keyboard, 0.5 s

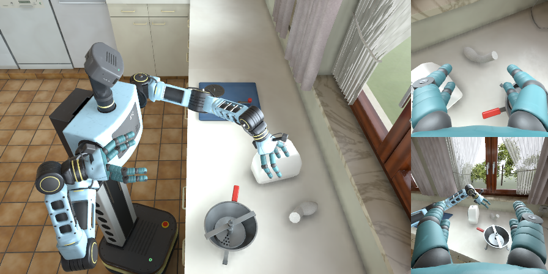R -186 660 540, 92 7 38, 38 7 -92, 112, tips 19 -66 131, 19 66 131, -19 66 131, -19 -66 131. L 286 905 707, 53 79 -30, -43 -5 -90, 94, tips 19 55 131, 19 -55 131, -19 -55 131, -19 54 131. Base. Camera 2124, 1 73 68, 100 -1 0

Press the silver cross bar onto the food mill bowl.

L> d39 r2 w109 k1 q20
